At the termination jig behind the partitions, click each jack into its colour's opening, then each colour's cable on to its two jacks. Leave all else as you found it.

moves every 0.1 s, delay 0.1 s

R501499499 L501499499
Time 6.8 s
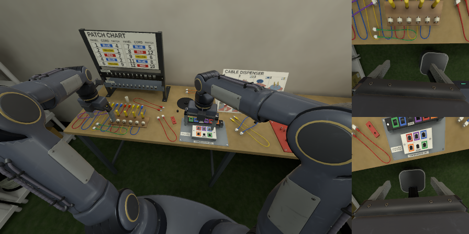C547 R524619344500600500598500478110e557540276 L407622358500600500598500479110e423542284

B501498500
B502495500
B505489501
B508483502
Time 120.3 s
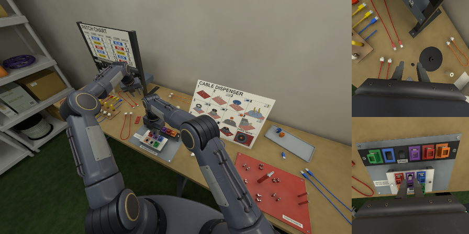C547 R468659360496600492589500454016e516579304 L433635423507594533595484525034e421574325

R501505499
R501508499
R501509498
R501510498
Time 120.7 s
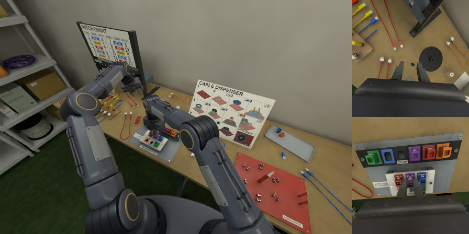C547 R468661361496600492588500453016e515580305 L433635423507594533595484525034e421574325

R501512498
R501514499
R501510499
hold
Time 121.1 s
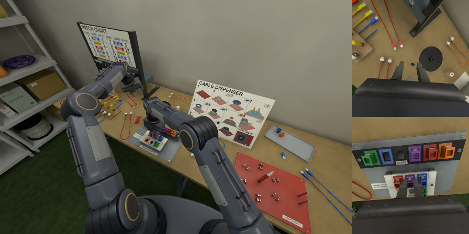C547 R467663361496600492589500453016e515581306 L433635423507594533595484525034e421574326

R501508499
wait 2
R501504499
R501501499500500500510
R501501499500500500508
L501498498
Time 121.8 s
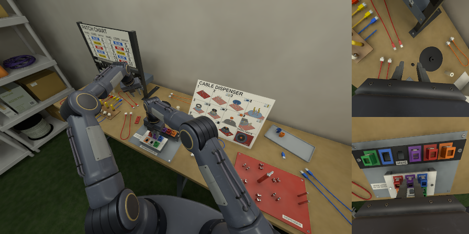C547 R467663361496600492589500453016e515581306 L433635423507594533595484525034e421574325

hold
hold
hold
R501497498 L501498497
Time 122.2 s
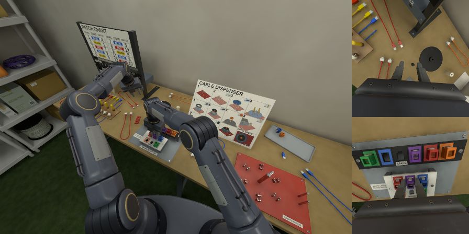C547 R468664360496600491588500453024e515581305 L433635423507594533595484525034e421573325

R501494498 L501496492
R501490499 L501493483
R501482499 L501487469e487478475
R503474499 L502482458e485471465
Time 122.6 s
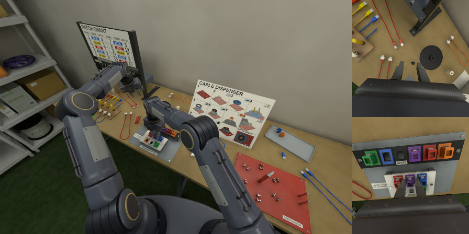C547 R468662360496600492588500453024e515580305 L433633419507594533595484525034e420570322

R509466502501499500500 L502478450
R516462507502498499508 L502478447
R524460512503498499500 L502479449
R527462513504498499500 L502482456
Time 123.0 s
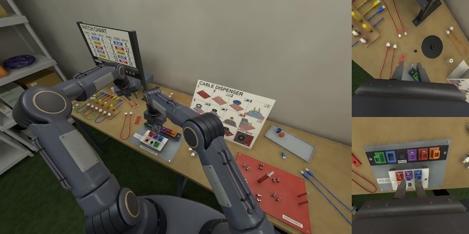C547 R471649362496600493589500455024e518575303 L434625400507594534595484525034e415556304

R522470511503498499500 L502488470
R515480507502499499500 L501493482
R508490503 L500497492
R504496500
